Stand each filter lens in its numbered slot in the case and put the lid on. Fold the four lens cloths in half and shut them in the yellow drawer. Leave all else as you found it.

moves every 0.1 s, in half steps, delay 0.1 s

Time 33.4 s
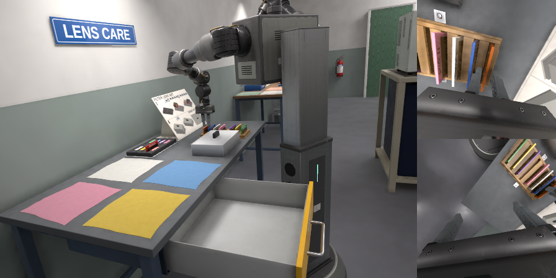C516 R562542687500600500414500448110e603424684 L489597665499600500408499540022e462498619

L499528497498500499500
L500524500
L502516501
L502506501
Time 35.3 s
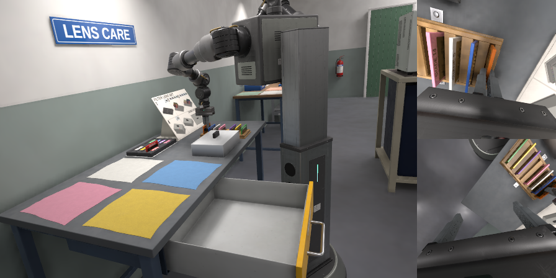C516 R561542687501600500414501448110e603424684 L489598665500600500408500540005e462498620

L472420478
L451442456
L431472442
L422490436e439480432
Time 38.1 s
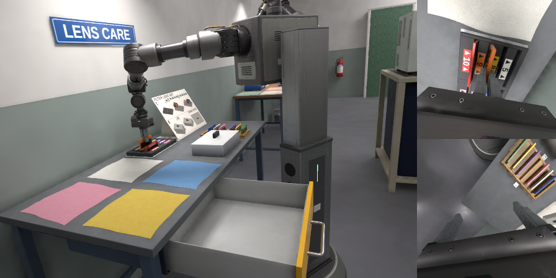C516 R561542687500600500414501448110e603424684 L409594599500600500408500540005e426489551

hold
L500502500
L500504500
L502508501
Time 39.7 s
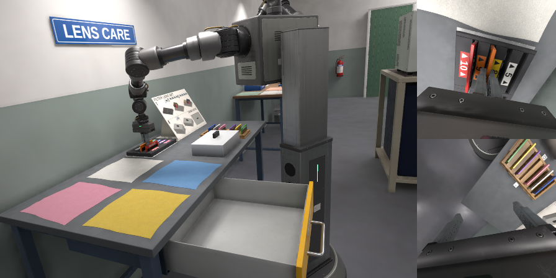C516 R561542687500600500414501448110e603424684 L409601599500600500408500540005e427493553

L500506500
L500500500
hold
hold
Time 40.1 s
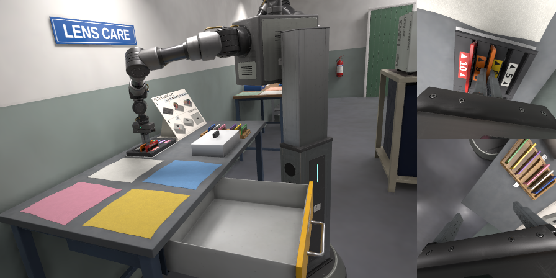C516 R562542687500600500414500448110e603424684 L409602599500600500408500540005e427494554

hold
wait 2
L500500500500500500517
hold
hold
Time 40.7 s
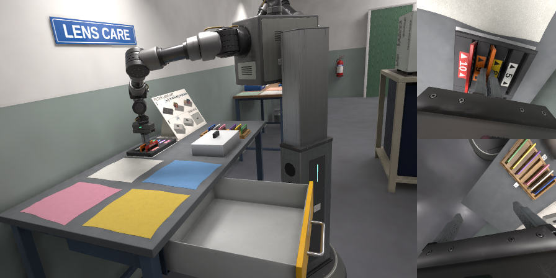C516 R561542687500600500414501448110e603424684 L409602599500600500408500539005e427494554

hold
hold
hold
L501476498
L503452499
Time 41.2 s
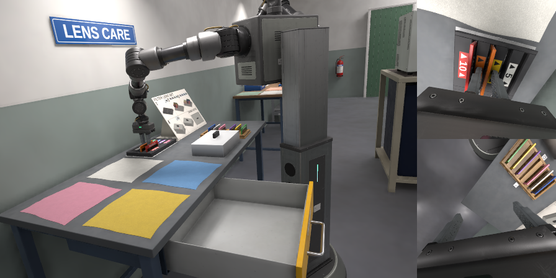C516 R561542687500600500414501448110e603424684 L409602599500600500408500539022e427494554

L506422502
L517414505
L547432517
L577462529
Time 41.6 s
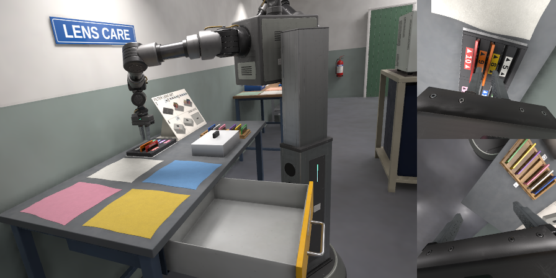C516 R561542687501600500414501448110e603424684 L410589599500600501408499539022e426488549

L595488536e500490526
L599496538
L602500537
L600500536
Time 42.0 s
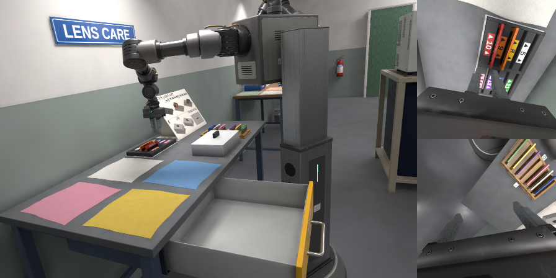C516 R561542687500600500414501448110e603424684 L427584606499600500408499539022e426485552

L602500537
L602500537
L602500537e512502572
L600500536
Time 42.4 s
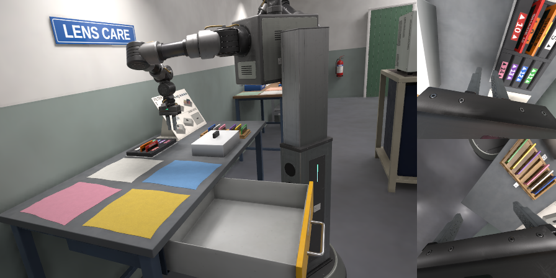C516 R561542687501600500414501448110e603424684 L447584613499600501408499539022e427487562

L600500536
L600498536
L602500537
L602500537
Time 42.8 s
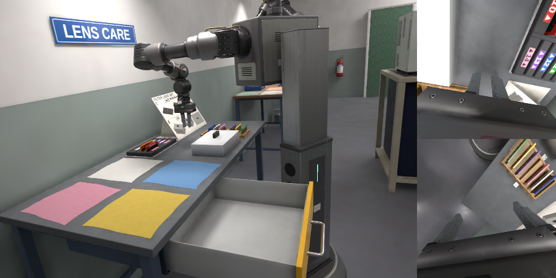C516 R561542687500600500414501448110e603425683 L466584620499600501408499539022e431488578

L602500537e546508594
L602500537e553504594
L602500537e562492598
L600500536e571488597
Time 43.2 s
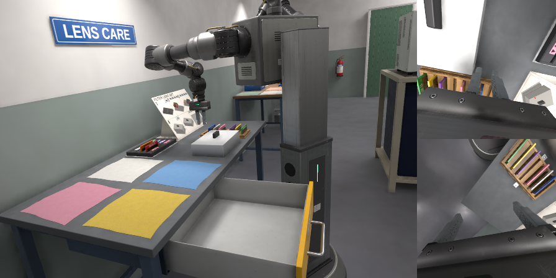C516 R561542687501600500414501448110e603424683 L487584627500600501408500539022e440490597

L600498536e579488594
L600500536
L600500536
L600498536
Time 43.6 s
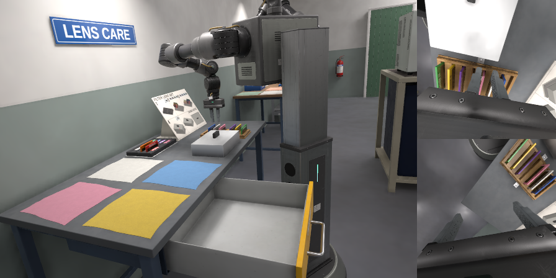C516 R561542687501600500414501448110e603425683 L506584634500600500408499539022e455489616

L602500537
L598504535
L591520532
L576540526e575534534
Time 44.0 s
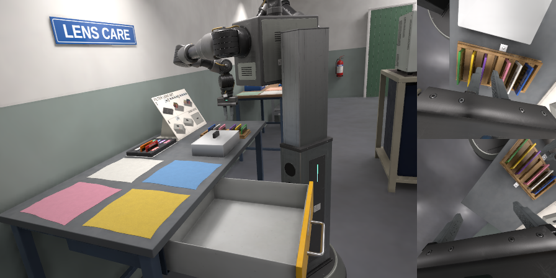C516 R561542687501600500414501448110e603424683 L526584641500600500408500539022e472491628

L545562516e549544518
L517572507500500500500
L500568500
L496552499
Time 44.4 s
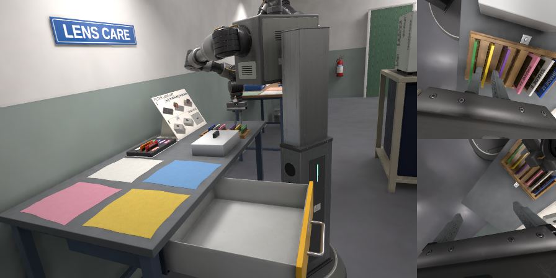C516 R562542687500600500414500448110e603424684 L537595645500600500408500539022e484499633

L498528499
hold
hold
hold
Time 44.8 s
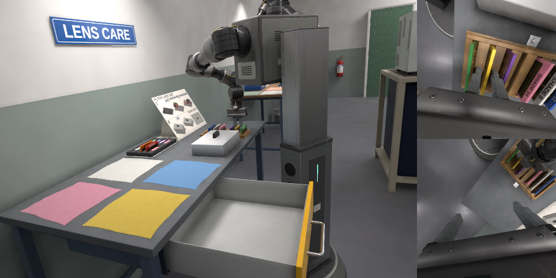C516 R561542687500600500414501448110e603424684 L536602645500600500408500539022e484505632

hold
L500500500500500500478
hold
hold
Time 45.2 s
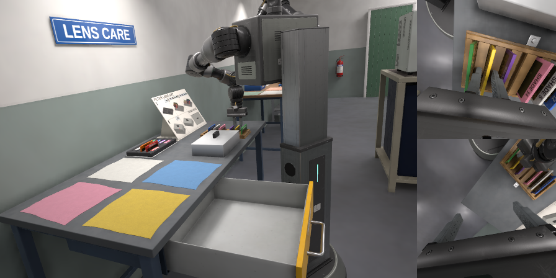C516 R561542687500600500414501448110e603424684 L536602645500600500408500539022e484505632

hold
hold
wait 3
L500478500
L500454500
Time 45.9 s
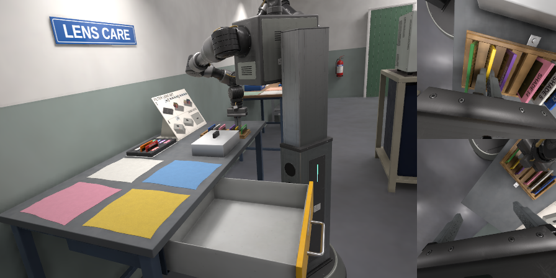C516 R561542687500600500414501448110e603424684 L536602645500600500408500539005e484505632

L500424500
L494410498e485428505
L473414491e475410498
Re497498501 L447434483e455414484
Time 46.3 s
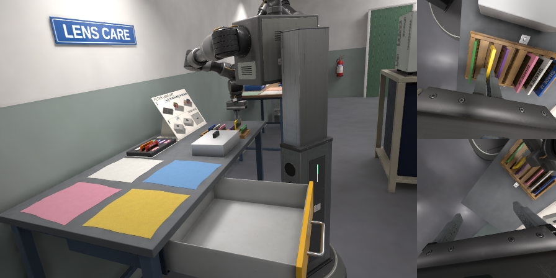C516 R561542687500600500414500448110e603424684 L536589645500600500408500539005e482495633

L422464475498500499500e431444468
L409486470
L399498466
L401500469
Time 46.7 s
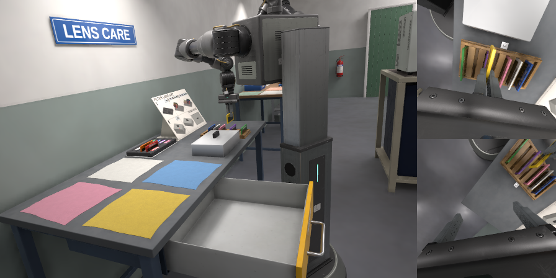C516 R562542687500600500414500448110e603424684 L523580641500600500408500539005e470484627

L401502467
L402500469
L401500467
L401500469
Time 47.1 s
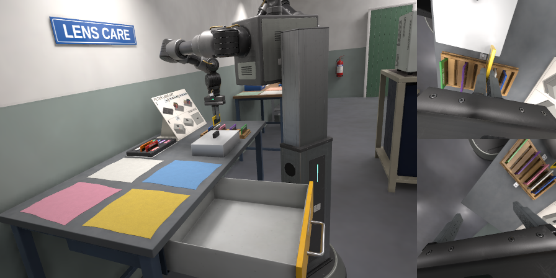C516 R561542687500600500414500448110e603424684 L503580634500600500408500540005e454483614

L401500469
L402498469
L402498469
L402500469
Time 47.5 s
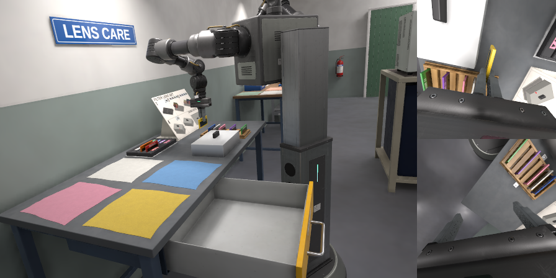C516 R561542687500600500414500448110e603424684 L483580628500600500408500540005e440482597

L401500467
L401500467
L401500469e471492422
L401500469e477486428
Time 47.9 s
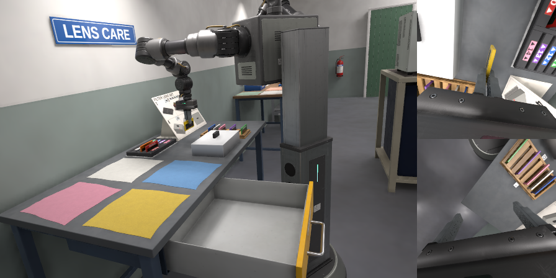C516 R561542687500600500414500448110e603424684 L464580622500600500408500540005e432481580

L401498469
L404498470
L402498469
L402500469
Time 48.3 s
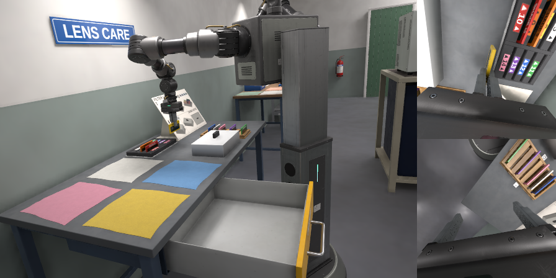C516 R561542687500600500414500448110e603424683 L444580616500600499408500540005e428480567

L399500468
L401500469e494496461
L401500467e496492473
L403500467e497500480
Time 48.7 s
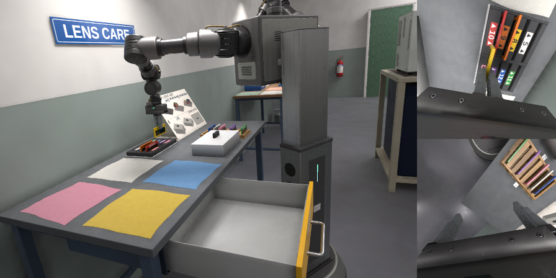C516 R561542687500600500414501448110e603424683 L425581610500600500408501540005e427480558

L404504470e497512486
L409516470e499518497
L435536480
L463558490
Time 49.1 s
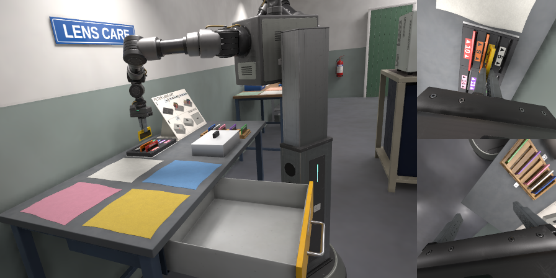C516 R561542687500600500414501448110e603424683 L406582604501600499408501539005e426482555

L488562497
L498548499
L502524501502500501500
L503508499
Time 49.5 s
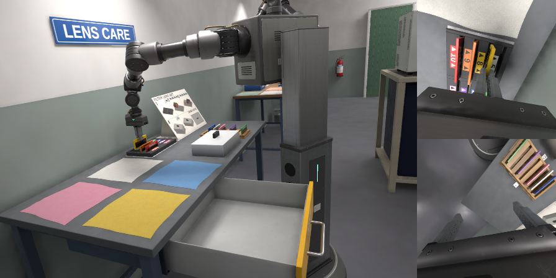C516 R561542687500600500414501448110e603424684 L401593602500600499408500540005e427488559

hold
hold
hold
L499502502
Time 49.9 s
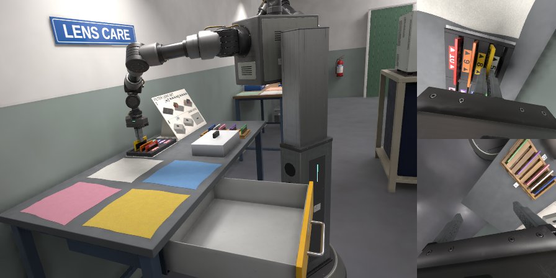C516 R561542687500600500414501448110e603424684 L401594602500600500408500540005e427489558

L500504500
L502508501
L502510501
L500510500
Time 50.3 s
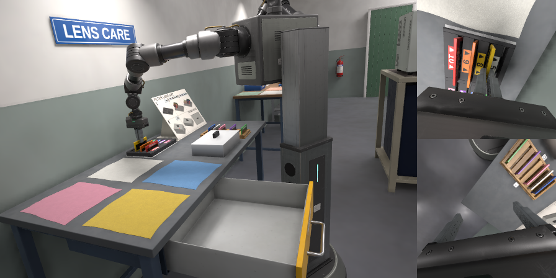C516 R561542687500600500414501448110e603424684 L401595602500600500408500540005e427489559

L500512500
L500512500
L502512501
L500512500
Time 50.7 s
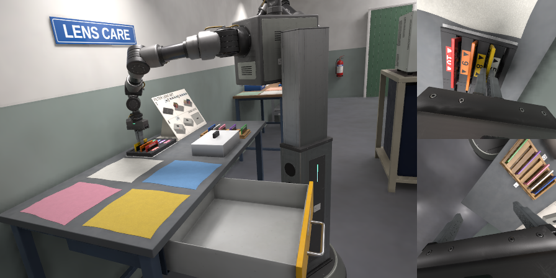C516 R561542687500600500414501448110e603424684 L401597602500600500408500540005e427491560

L500512500
L500512500
L502510501
L500500500
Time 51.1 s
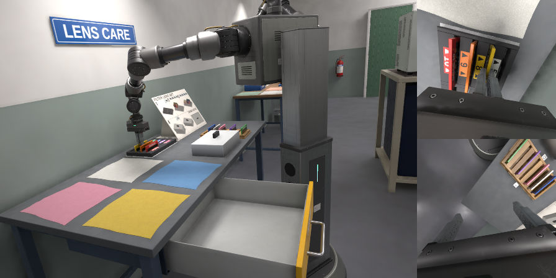C516 R561542687500600500414501448110e603424684 L401600602500600500408500540005e427492560

hold
hold
hold
hold
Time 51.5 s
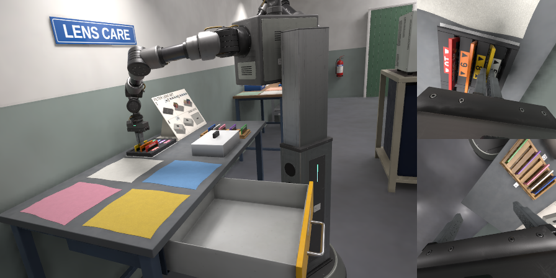C516 R561542687500600500414501448110e603424684 L401600602500600500408500540005e427493560

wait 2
L500502500
L500504500
L500508500
L500512500
L500500500
hold
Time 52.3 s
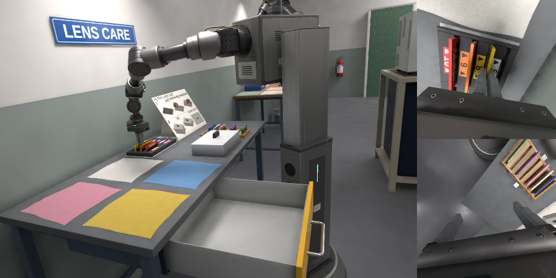C516 R562542687500600500414500448110e603424684 L401600602500600500408500539005e427493561

hold
hold
hold
hold
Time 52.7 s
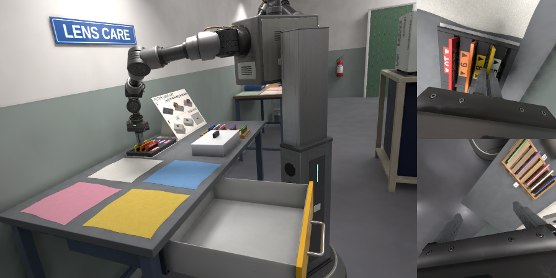C516 R561542687501600500414501448110e603424684 L401600602500600500408500540005e427493560

L500500500500500500517
hold
hold
hold
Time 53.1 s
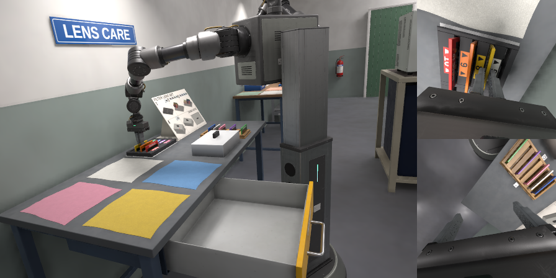C516 R561542687500600500414501448110e603424684 L401600602500600500408500540018e427493560

L502500501
hold
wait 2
L500486500
L500470500
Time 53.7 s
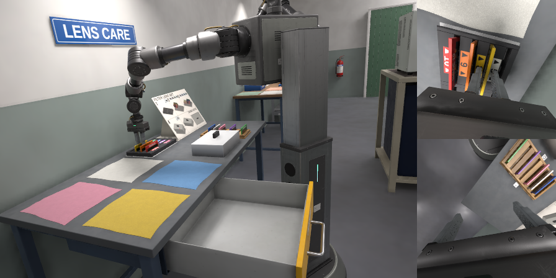C516 R561542687500600500414501448110e603424684 L401600603500600500408500540022e427493560

L500450500
L506438502
L526436515
L553446528
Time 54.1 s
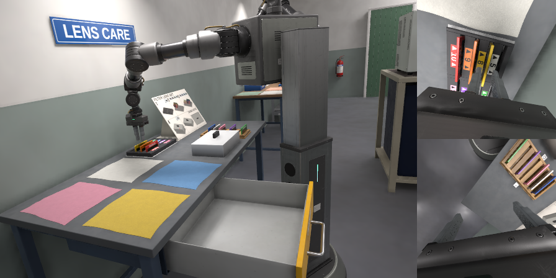C516 R561542687501600500414501448110e603424684 L402590603500600500408500539022e427488557

L574468541
L586488548e503488525
L590498549
L590500549
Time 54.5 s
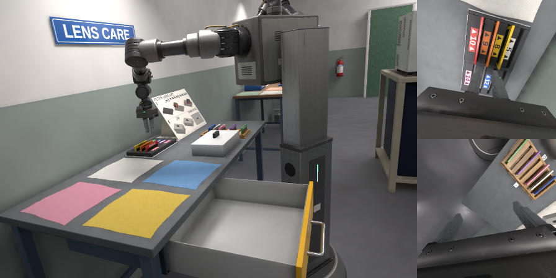C516 R561542687501600500414501448110e603424683 L417584611500600500408500540022e427484558

L592500550
L593502548
L592500550
L590500549e515498564
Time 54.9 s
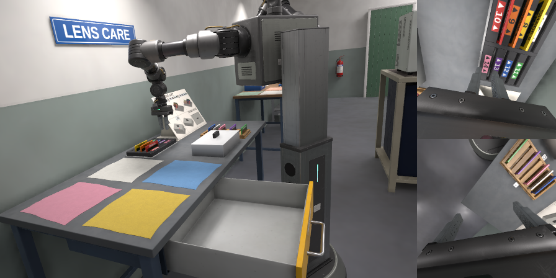C516 R561542687501600500414501448110e603424683 L435584620500600500408500539022e428484567

L590500549
L590500549
L593500548
L593500548
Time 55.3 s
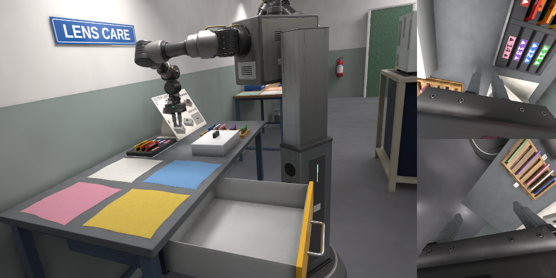C516 R561542687501600500414501448110e603424684 L452584630500600500408500539022e432485580

L590498549
L592500550
L592500550e545504576
L590500549e549502576
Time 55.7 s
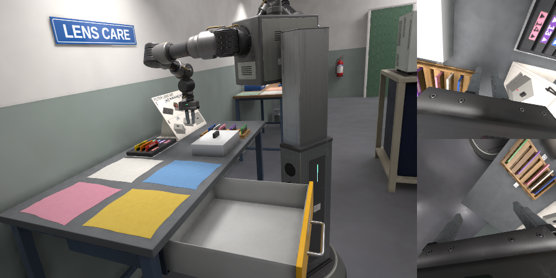C516 R561542687501600500414501448110e603424684 L471584640500600500408500539022e438487594

L590498549e557502579
L593498548
L592498550
L590504549
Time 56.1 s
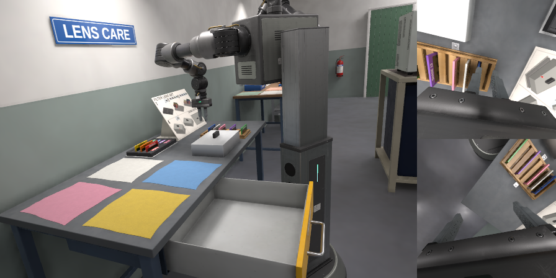C516 R561542687500600500414501448110e603424684 L489584650500600500408500539022e449488609

L582518544
L569536537
L543554522
L518564509
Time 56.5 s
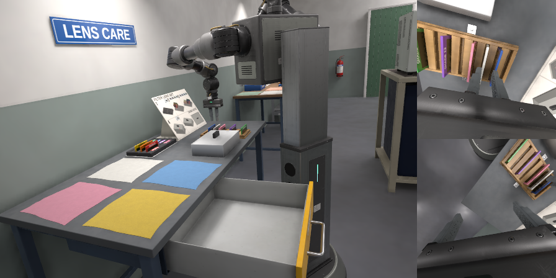C516 R562542687500600500414500448110e603424684 L504589658500600500408500539022e462492621

L502560501e512536503
L498548499
L498532499
L500522500
